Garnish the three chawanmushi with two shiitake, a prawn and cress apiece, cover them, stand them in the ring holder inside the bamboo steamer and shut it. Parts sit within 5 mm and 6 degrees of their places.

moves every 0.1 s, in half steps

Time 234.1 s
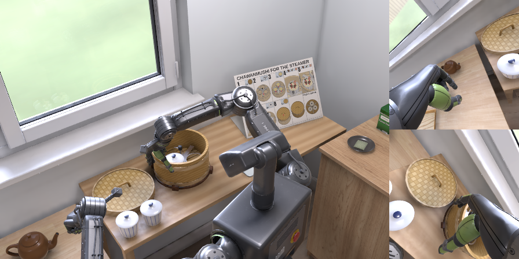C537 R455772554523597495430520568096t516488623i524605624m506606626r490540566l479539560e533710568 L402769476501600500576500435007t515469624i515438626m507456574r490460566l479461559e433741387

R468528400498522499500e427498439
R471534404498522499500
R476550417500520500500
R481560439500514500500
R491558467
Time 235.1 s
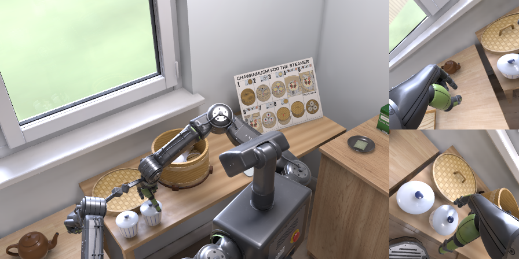C537 R447790528522597490445521581096t516488623i524605624m506606626r490540566l479539560e513717554 L402769476501600500576500435007t515469624i515438626m507456574r490460566l479461559e433740387

hold
hold
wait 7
R501510503
R498526505499502502500
R498536504e489532506
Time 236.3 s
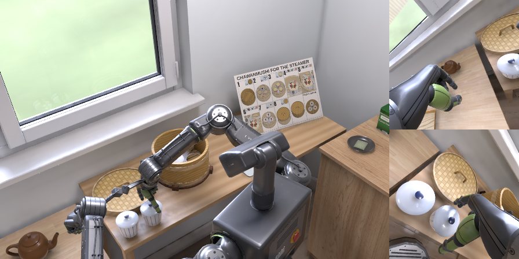C537 R446793529522597490445521581096t516488623i524605624m506606626r490540566l479539560e512719554 L402769476501600500576500435007t515469624i515438626m507456574r490460566l479461559e433740387

R502538501e489540510
R502536501e490534508
R502528501t499510502i500492502m500495500
R504516500i500491502
Ri500492501
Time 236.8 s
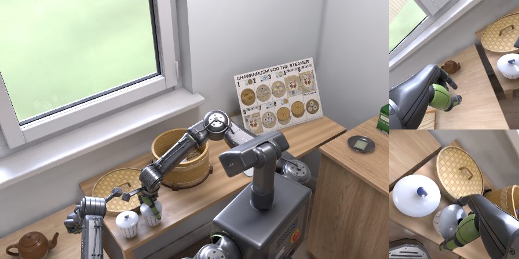C537 R446802529521597490445521581091t515494624i524599626m506603625r490540566l479539560e510726556 L402769476501600500576500435007t515469624i515438626m507456574r490460566l479461559e433740387

Rt500499500i500496500m500495500
R502498501t500498500i500497500
Ri500496500m500495500
Rm500495500
Ri500497500m500495500
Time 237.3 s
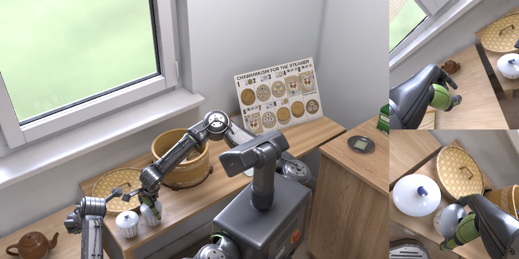C537 R446802529521597490445521581086t515493624i524592626m506596625r490540566l479539560e510726556 L402769476501600500576500435007t515469624i515438626m507456574r490460566l479461559e433740387

Ri500497500m500495500
Ri500496500m500495500
Rm500495500
Ri500501500m500495500
Rm500495500
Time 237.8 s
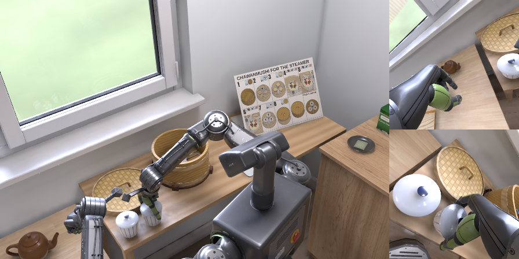C537 R446802529521597490445521581081t515493624i524591626m506588626r490540566l479539560e510726556 L402769476501600500576500435007t515469624i515438626m507456574r490460566l479461559e433740387

Ri499500500m501500500
Rt500510502i500495500m500496499r500500499l500500499
Rt501524503i499489500m500490499r500500497l500500497
Rt501537501i499483499m500483497l501500497
R502498501t501537500i499482499m500482497r500500497
Ri499481499m500481496r500500497l501501497
Rt502534499i499480499m500480496
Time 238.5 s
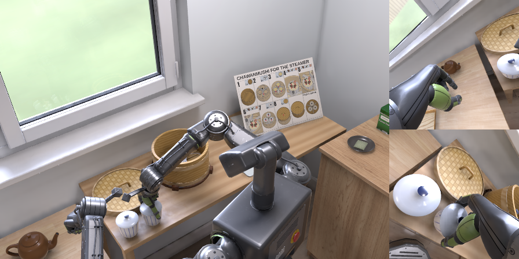C537 R446802529521597490445521581074t514499626i524589626m506588625r490540562l479539556e510726556 L402769476501600500576500435007t515469624i515438626m507456574r490460566l479461559e433740387

R502494501r500500497l500500498
R502476501r500501497l500500498
R502452501
R504420500r500501498l500501498
R504392502
